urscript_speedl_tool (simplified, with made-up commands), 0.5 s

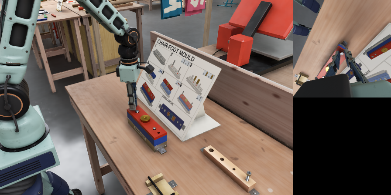R -75 530 804, 1 100 -1, 16 0 99, 19. Base. Camera 1506, -2 53 85, 100 4 0

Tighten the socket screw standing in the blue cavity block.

speedl(in_tool([0.001, 0.000, 0.000, 0.00, 0.01, -0.47]), a=5)
rq_move(255)
set_base([0.000, 0.000, 0.000])
